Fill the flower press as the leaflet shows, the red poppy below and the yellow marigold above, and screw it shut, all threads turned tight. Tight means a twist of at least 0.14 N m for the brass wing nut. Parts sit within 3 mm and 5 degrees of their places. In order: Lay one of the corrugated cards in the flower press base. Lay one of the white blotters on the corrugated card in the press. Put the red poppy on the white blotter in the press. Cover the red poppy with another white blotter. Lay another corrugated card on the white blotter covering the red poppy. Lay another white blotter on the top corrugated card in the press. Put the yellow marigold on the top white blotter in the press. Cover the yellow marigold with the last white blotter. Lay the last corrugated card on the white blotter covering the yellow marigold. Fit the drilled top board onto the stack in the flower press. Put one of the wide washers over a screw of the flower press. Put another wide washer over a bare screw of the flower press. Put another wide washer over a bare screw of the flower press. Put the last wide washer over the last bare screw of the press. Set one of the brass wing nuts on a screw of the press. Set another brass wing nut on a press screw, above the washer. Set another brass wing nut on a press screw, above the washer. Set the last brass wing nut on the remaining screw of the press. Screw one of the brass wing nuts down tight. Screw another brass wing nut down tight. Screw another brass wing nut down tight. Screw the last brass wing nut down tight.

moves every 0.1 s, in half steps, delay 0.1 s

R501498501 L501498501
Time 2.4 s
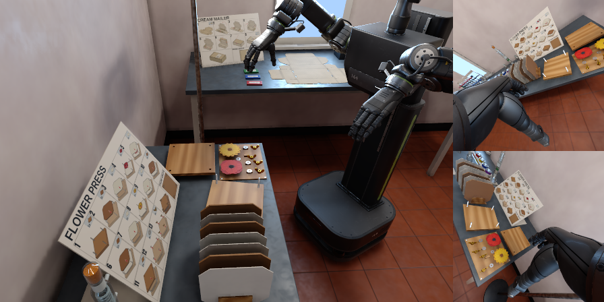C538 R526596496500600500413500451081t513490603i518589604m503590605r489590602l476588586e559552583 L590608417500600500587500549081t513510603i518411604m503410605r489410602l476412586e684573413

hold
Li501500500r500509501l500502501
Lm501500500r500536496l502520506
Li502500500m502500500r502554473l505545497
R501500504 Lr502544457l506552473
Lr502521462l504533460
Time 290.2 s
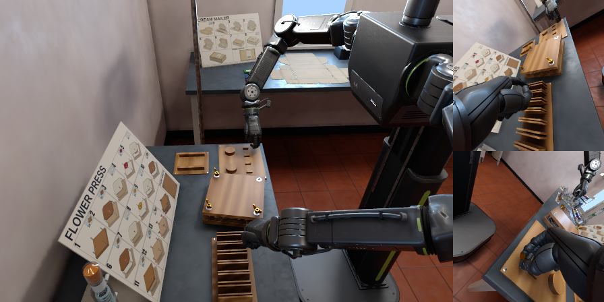C538 R524673488500600500512500401005t513529605i520546605m505548606r492534549l482534544e557582552 L516651353500600500561500421000t528434579i524407601m504467554r492468550l482469546e589570312

R501404429e475454490
R500420406t500511496m499492496r500501499l500501499e455464470
R500446382t500512496i499496498e432472448
R501470363t500509498i500497499m500493497r500501499
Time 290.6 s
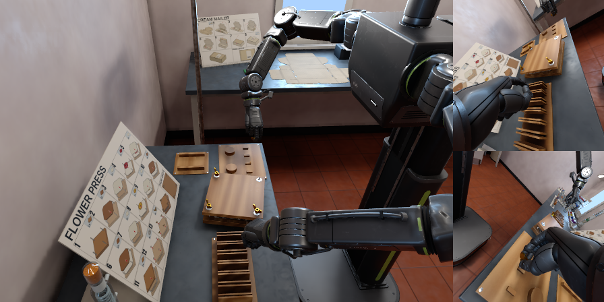C538 R524659478500600500512500401005t513529605i520546605m505548606r492535549l482534544e555575551 L516651353500600500561500421000t528434579i524407601m504467554r492468550l482469546e589570312

R502486349500502500500
R504496344t500510497e405494384
R502504351t500511496i499497499m499493496e415496380
R503508364t500513496m499492496e429502381
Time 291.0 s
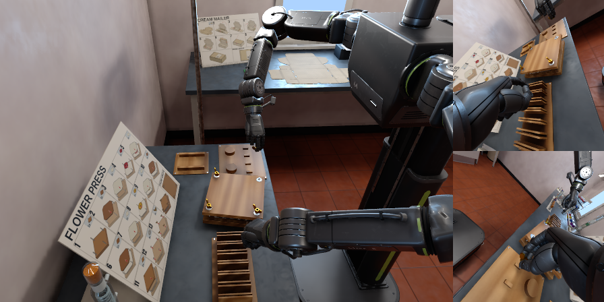C538 R523655456500600501512501401005t513529605i520545605m506548606r492536548l482535543e541573537 L516651353500600500561500421000t528434579i524407601m504467554r492468550l482469546e589570312

R501516384t500513496r500501499e447512395
R503520404e460516407
R503522431m500491496e474516432
R503520452
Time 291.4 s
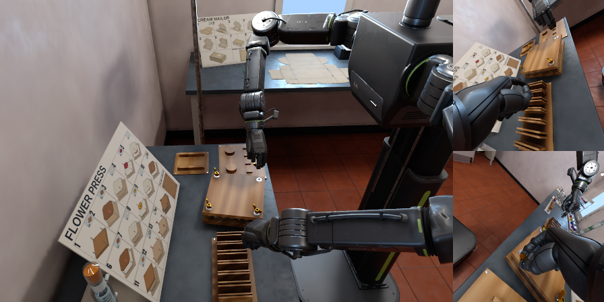C538 R523658436500600501512501401005t513530605i520546605m505548606r492536547l482535543e531573520 L516651353500600500561500421000t528434579i524407601m504467554r492468550l482469546e589570312

hold
hold
hold
hold
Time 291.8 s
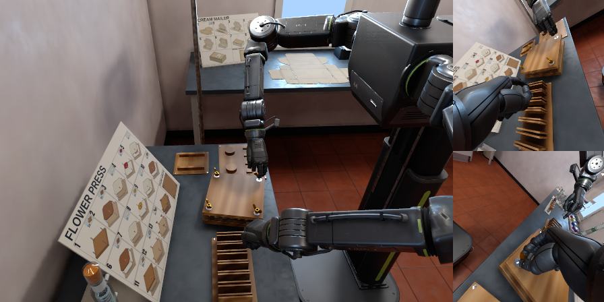C538 R523660430500600501511501401005t513530605i520546605m506548606r492537547l482535543e529575514 L516651353500600500561500421000t528434579i524407601m504467554r492468550l482469546e589570312

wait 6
R503500503
hold
Rm499490495
hold
hold
R503500503499500501500
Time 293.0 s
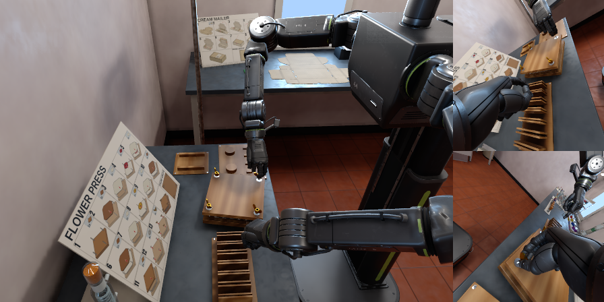C538 R523660430500600500511500401005t513530605i520546605m505548606r492537547l482535543e529575514 L516651353500600500561500421000t528434579i524407601m504467554r492468550l482469546e589570312

R503502503496500504500
R504506504495500507500
R505508503495500510500e504512507
R504510502495500510500e505516509
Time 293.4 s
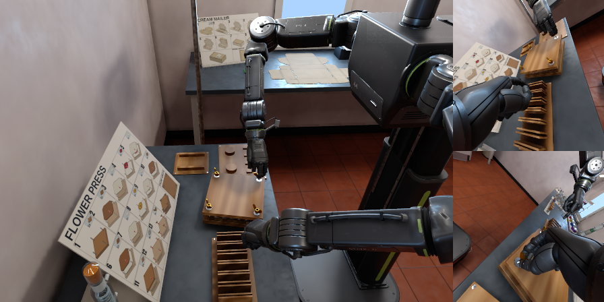C538 R523661430499600499511499401005t513530605i520546605m505548606r492537547l482535543e529575514 L516651353500600500561500421000t528434579i524407601m504467554r492468550l482469546e589570312

R504512502495500507500e508524512
R504512502
R503512503499504501500
R504510502500524500500t499513495m499490494e514538519
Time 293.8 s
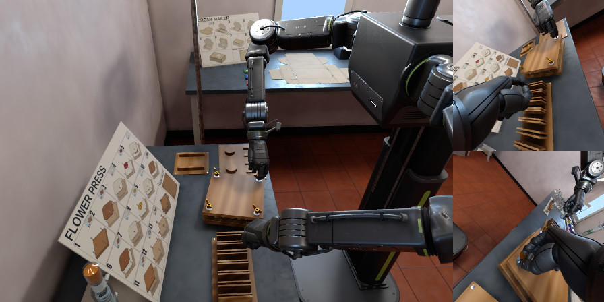C538 R523663430494600497512497401005t513530605i520546605m505548606r492537547l482535543e530578516 L516651353500600500561500421000t528434579i524407601m504467554r492468550l482469546e589570312

R506506500500548500500t498511496i499498499m499492495
R504504499501576501500t498510496m500493496
R500502500500596503500t500512496m500492497
R496500501498610504500t503513496i499497499m500492497
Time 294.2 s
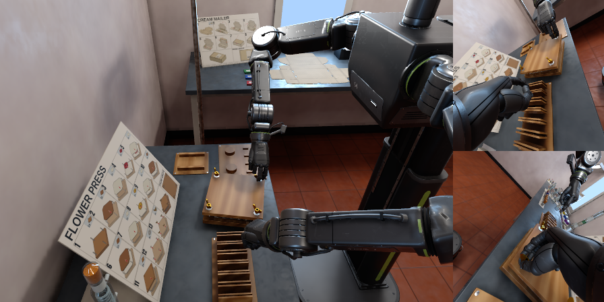C538 R524664430495600499493498400005t510529604i519544605m504548605r492537547l482535543e533587520 L516651353500600500561500421000t528434579i524407601m504467554r492468550l482469546e589570312

R494500502498616504500t505514496e557612498
R496500501497616503500m500491496e543592473
R496500501497612503500t506513496e527572455
R497500503497582503500m500490496
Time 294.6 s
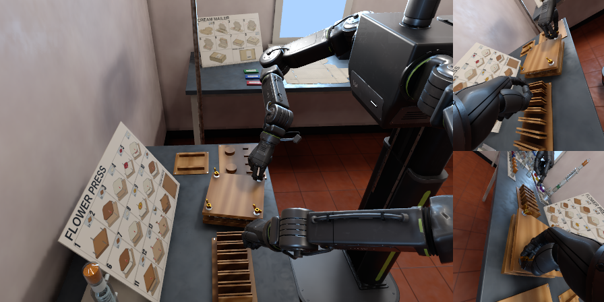C538 R524664430494600503439499421004t509530604i519545605m505549605r492537547l482535543e542605522 L517651353500600500561500421000t528434579i524407601m504467554r492468550l482469546e589570312

hold
hold
hold
R501500504500504500500
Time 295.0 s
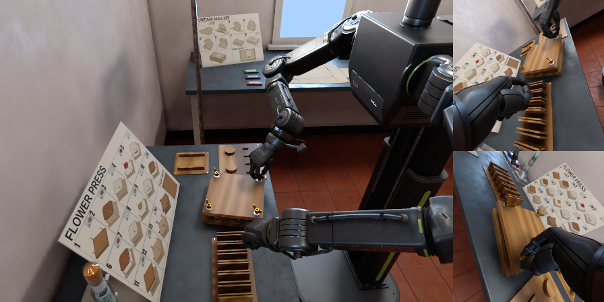C538 R523664430494600504416497447005t511529604i519545605m506549606r492537547l482535543e544611517 L516651353500600500561500421000t528434579i524407601m504467554r492468550l482469546e589570312

hold
hold
Rt505513496i499495498m499490495
hold
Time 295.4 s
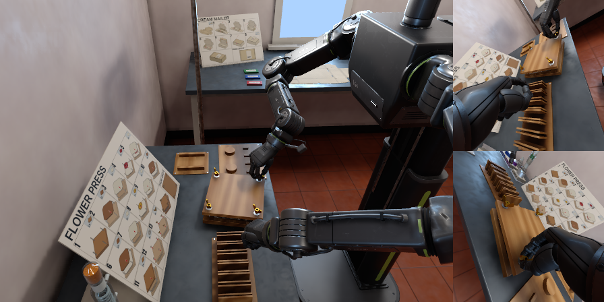C538 R523664430494600503415497448005t511530604i519545605m506549606r492537547l482535543e544611517 L516651353500600500561500421000t528434579i524407601m504467554r492468550l482469546e589570312

hold
Rt502507498i499497499m500495498
Rt499500500i500499500m501500500
Rt499499500i500501500m500501500
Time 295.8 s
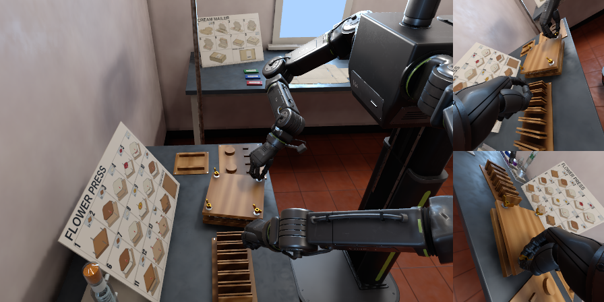C538 R523664430494600504415497448006t511529605i520546605m506549606r492537547l482535543e544611517 L516651353500600500561500421000t528434579i524407601m504467554r492468550l482469546e589570312

Rt500498500i500501500m500502500
Rt500498500i500502500m500502500
Rt500497500i500503500m500503500
R501500501t501493500i500511500m500507500r500498502l500500501
Rt501494500i500512499r500499503l500498505
Rt501496500i500508500r500498505
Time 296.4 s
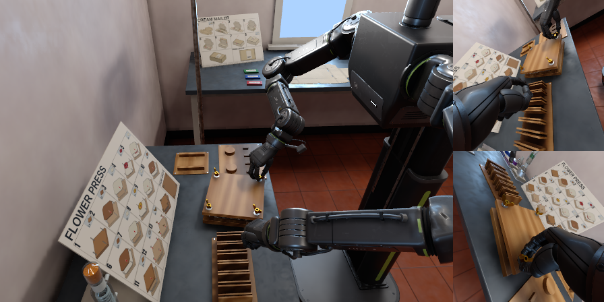C538 R523664430494600504415497448015t511525605i520551606m506554606r492536547l482535543e545611517 L516651353500600500561500421000t528434579i524407601m504467554r492468550l482469546e589570312

Ri500502500l500499502
Rt501500500r500500502l501500501
Rr500500502l501500501
R501486501i500499500l501499502
